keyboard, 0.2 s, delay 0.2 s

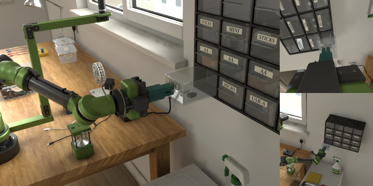R 53 345 736, 91 0 42, 0 100 0, 2. Camera 377, -3 43 90, 100 6 0

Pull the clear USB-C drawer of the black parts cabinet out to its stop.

> a4 s2 x2
